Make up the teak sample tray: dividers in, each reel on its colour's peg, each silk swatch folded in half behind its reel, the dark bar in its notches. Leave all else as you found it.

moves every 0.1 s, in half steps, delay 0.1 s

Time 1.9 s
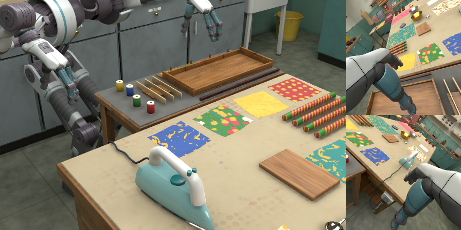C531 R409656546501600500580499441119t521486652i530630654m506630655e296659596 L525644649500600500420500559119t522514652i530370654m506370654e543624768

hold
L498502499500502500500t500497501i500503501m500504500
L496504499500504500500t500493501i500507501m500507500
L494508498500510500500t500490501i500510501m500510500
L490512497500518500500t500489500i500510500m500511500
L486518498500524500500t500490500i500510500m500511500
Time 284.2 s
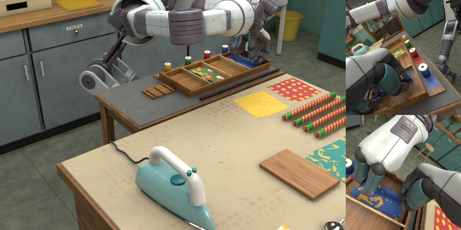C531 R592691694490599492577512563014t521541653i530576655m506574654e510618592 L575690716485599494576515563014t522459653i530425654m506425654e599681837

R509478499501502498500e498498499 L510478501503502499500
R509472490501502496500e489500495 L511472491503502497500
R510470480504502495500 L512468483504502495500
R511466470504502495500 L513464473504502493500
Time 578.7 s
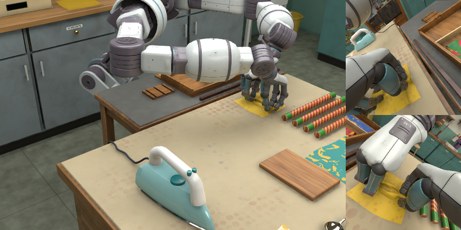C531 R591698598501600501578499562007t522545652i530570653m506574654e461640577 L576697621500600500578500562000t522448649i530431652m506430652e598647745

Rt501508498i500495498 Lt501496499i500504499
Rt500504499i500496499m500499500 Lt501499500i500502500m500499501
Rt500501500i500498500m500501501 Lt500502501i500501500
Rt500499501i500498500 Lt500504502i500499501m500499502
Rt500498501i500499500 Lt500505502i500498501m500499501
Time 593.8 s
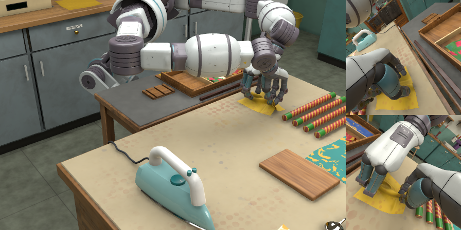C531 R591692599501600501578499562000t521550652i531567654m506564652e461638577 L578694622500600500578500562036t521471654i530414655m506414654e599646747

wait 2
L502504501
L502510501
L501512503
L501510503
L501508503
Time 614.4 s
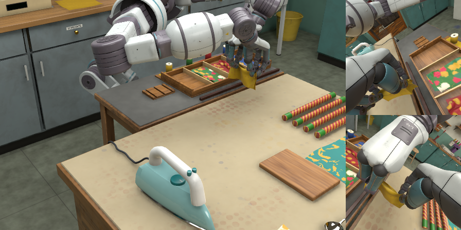C531 R573672621503600501579497561000t521550652i531567654m506564652e445639578 L558671643499600503579499561000t522450652i530432654m507435652e604627765

R448496559503500499500 L447496561504500501500e508480542
R449498557 L448498559504500499500e506486535
R449502555503498499500 L451500556504502499500e505486531
R452502554505498497500 L452502552504502499500e503482530
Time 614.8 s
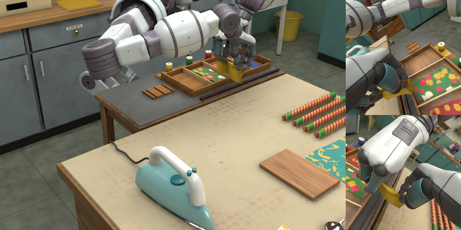C531 R563671634504600502579495561000t521550652i531567654m506564652e437643579 L547671655500600505579497561000t522450652i530432654m507435652e605623773

R450506552505500497500 L454506553504500499500e502484528
R453504548503500497500 L455504551504500499500e500482525
R453508548503500497500 L455506551505500497500e500484521
R458506548505500497500 L456506547505500497500e500482521
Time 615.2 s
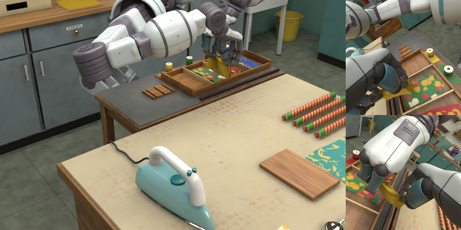C531 R553672644507600504579492561000t521550652i531567654m506564652e430647580 L538672666501600507579495561000t522450652i530432654m507435652e605619778

R458508546505500497500 L457508545505500497500e498484514
R461512538503500497500 L463510539505502497500e497484510
R465514531503500497500 L469512532505502497500e498484508
R474514523505500497500 L474514523505500497500
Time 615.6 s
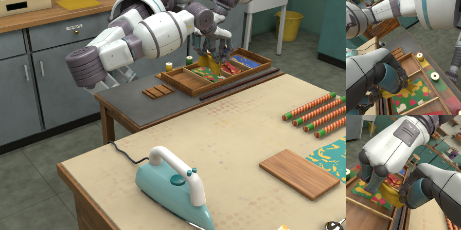C531 R545674653509599506579489560000t521550652i531567654m506564652e423652582 L529673675504599510579491560000t522450652i530432654m507435652e605615781

R481514515505500497500 L481514515505500497500
R489512509503498497500 L489510507
R495508503 L494508505
R497504501503500499500 L497504501500500500500
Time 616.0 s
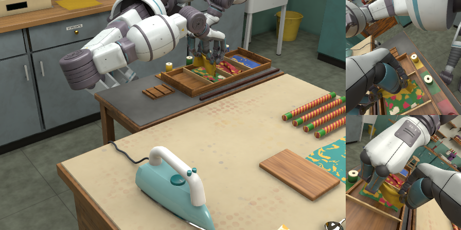C531 R541676656512599509578485561000t521550652i531567654m506564652e419654584 L526676678506599513579488560000t522450652i530432654m507435652e604614780

hold
R500500500
hold
L500500500
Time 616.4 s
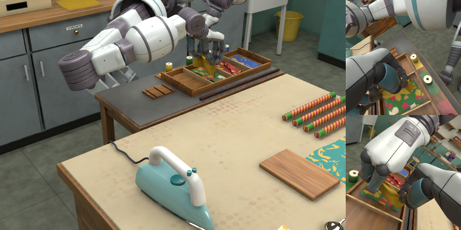C531 R541677657512599510578484560000t521550652i531567654m506564652e418655584 L526676678506599513579488560000t522450652i530432654m507435652e604614780

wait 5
R503500503 L503500503 B500500499
R506500506500498500500 L505500506500498500500 B500500496
R510500509500496500500 L508500509500496500500 B500500492
R515500513500496500500 L512500510500496500500 B500500489
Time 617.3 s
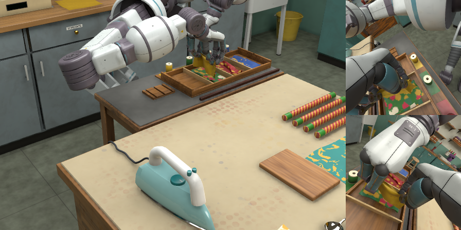C531 R541677657512599510578484560000t521550652i531567654m506564652e418654584 L526676678506599513579488560000t522450652i530432654m507435652e605614780

R518500516500494500500 L515500513500494500500 B500500487
R521500521500494500500 L517500518500494500500 B500500484
R524500524500492500500 L519500521500492500500e502492534 B500500482
R528500525500492500500 L521500521500492500500e501490536 B500500480
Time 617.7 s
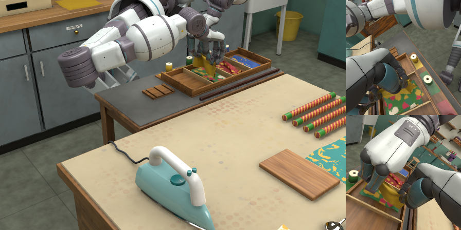C531 R541677657512599510578485560000t521550652i531567654m506564652e418649583 L526676678505599513579488560000t522450652i530432654m507435652e607614779

R529500528500492500500 L523500522501492498500 B500500479
R531500529500492500500 L524500524501492498500 B500500477
R532500531500490500500 L526500525500490500500 B500500476
R532500531501490498500 L526500525500490500500 B500500476
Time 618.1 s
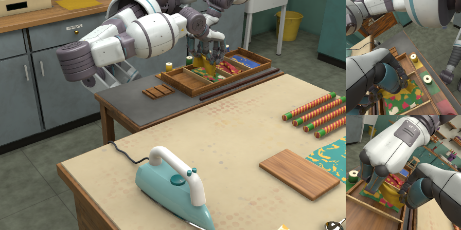C531 R541677657512599509578485560000t521550652i531567654m506564652e418643581 L526676678506599513579487560000t522450652i530432654m507435652e609613777

R532500531501490498500 L526500525500490500500 B500500476
R531500529500490500500 L523500526502490501500e503494543 B500500476
R529500528500492500500e554480488 L524500524502490501500 B500500477
R527500527500492500500e550484488 L523500522500492500500 B500500479
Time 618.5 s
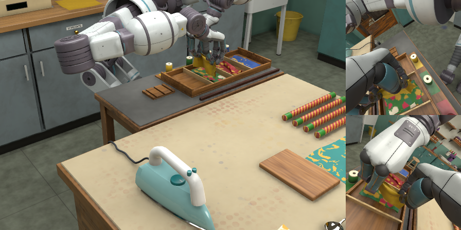C531 R541677657512599509578485561000t521550652i531567654m506564652e417637581 L526676678506599513579487560000t522450652i530432654m507435652e612613775

R526502525500492500500 L519500521500494500500 B500500480
R524498522501492498500 L517498518500494500500 B500500482
R521500519501494498500 L516500516500494500500 B500500484
R516500516500496500500 L515500513500494500500 B500500488
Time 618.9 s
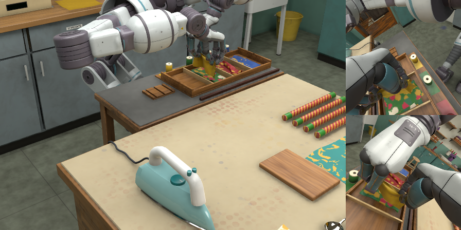C531 R541677657512599509578485561000t521550652i531567654m506564652e416634581 L526676678506599513579488560000t522450652i530432654m507435652e614613774

R513500512500496500500 L512500510 B500500490
R510500509 L506500506500498500500 B500500493
L503500503
hold
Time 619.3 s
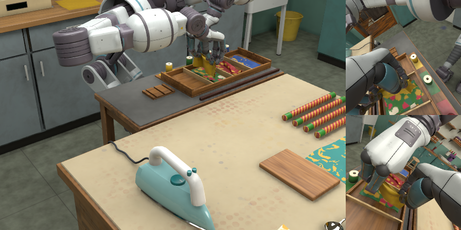C531 R541677657512599509578485560000t521550652i531567654m506564652e416632581 L526676678505599513579488560000t522450652i530432654m507435652e615614773

hold
hold
hold
R498502499 L498502499
R497504497 L495504496501500498500
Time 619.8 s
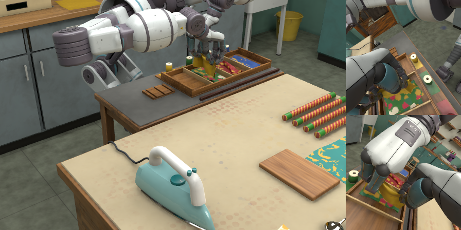C531 R541677657512599509578485560000t521550652i531567654m506564652e416632581 L526676678506599513579488560000t522450652i530432654m507435652e615614773

R494510494501500498500 L490510493
R490514493503500497500 L487514489503500497500
R487518489 L483518488503500497500
R485520489503500499500 L479520485503500497500
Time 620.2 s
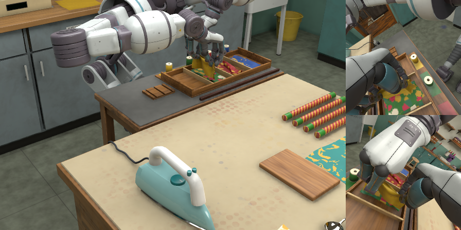C531 R540679656514599510578483560000t521550652i531567654m506564652e412635581 L524678677507599514579485560000t522450652i530432654m507435652e614613768

R483520486 L479520485
R481518486501500498500 L479520485501500498500
R481518486 L481518486e492492472
R479518485 L479518485
